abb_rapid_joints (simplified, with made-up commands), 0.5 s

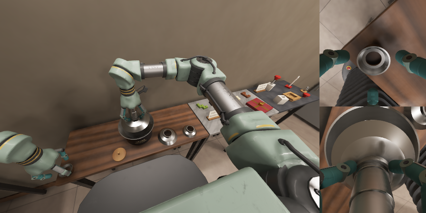R joints 93 14 -89 97 -123 111 47, 473 -4 181, 0 1 -100, -100 0 0, 51, tips 0 -34 146, 29 16 146, -29 16 146. L joints 72 73 -89 123 -132 95 12, 367 366 57, 0 0 -100, 98 -18 0, 74, tips 0 45 147, 39 -22 146, -39 -22 147. Torso joints 391. Base. Camera 103 -22 606, 66 -21 -72, -30 -95 0
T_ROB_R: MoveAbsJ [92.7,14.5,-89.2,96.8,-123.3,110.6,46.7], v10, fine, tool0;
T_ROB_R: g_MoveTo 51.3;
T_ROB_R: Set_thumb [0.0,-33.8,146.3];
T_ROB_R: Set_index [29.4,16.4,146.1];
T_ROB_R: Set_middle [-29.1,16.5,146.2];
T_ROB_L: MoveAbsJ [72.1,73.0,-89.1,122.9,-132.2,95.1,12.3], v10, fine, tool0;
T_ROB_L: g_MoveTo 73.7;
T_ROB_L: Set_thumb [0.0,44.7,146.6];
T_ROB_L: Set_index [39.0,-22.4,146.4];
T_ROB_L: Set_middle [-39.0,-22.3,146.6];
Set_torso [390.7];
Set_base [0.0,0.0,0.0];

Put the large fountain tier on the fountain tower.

T_ROB_R: MoveAbsJ [98.1,14.1,-86.2,95.1,-120.7,116.1,43.1], v100, fine, tool0;
T_ROB_R: g_MoveTo 61.6;
T_ROB_R: Set_thumb [0.0,-40.3,146.6];
T_ROB_R: Set_index [35.2,19.6,146.5];
T_ROB_R: Set_middle [-35.1,19.7,146.6];
T_ROB_L: MoveAbsJ [72.1,73.0,-89.1,122.9,-132.2,95.0,12.3], v10, fine, tool0;
T_ROB_L: g_MoveTo 74.1;
T_ROB_L: Set_thumb [0.0,45.2,146.5];
T_ROB_L: Set_index [39.3,-22.7,146.4];
T_ROB_L: Set_middle [-39.3,-22.0,146.6];
